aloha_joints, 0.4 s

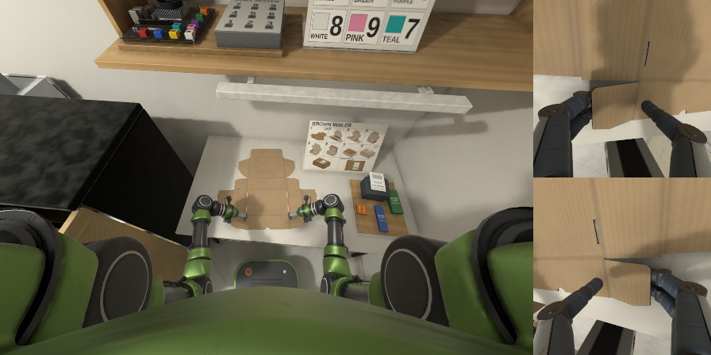R joints 13 -9 88 54 -95 73, 379 -160 29, 0 28 -96, 1 -96 -28, 52, tips 0 -36 145, 12 34 146, -12 34 147. L joints 11 -10 89 54 -92 75, 376 148 28, 0 -27 -96, 0 -96 27, 52, tips 0 35 145, 12 -34 147, -12 -34 146. Torso joints 761. Base. Head 0 60. Camera 99 0 950, 50 0 -87, 0 -100 0
[0.186, -0.176, 1.554, 0.950, -1.611, 1.311, 0.41, 0.000, 0.035, 0.145, 0.012, -0.034, 0.147, -0.012, -0.034, 0.146, 0.227, -0.158, 1.538, 0.944, -1.653, 1.281, 0.42, 0.000, -0.036, 0.145, 0.012, 0.034, 0.146, -0.012, 0.034, 0.147, 0.761, 0.000, 0.000, 0.000, -0.002, 1.046]

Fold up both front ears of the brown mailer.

[0.097, -0.209, 1.675, 0.976, -1.583, 1.439, 0.42, 0.000, 0.036, 0.145, 0.012, -0.034, 0.146, -0.012, -0.034, 0.146, 0.139, -0.189, 1.655, 0.973, -1.641, 1.399, 0.41, 0.000, -0.035, 0.146, 0.012, 0.034, 0.146, -0.012, 0.034, 0.146, 0.761, 0.000, 0.000, 0.000, -0.002, 1.046]
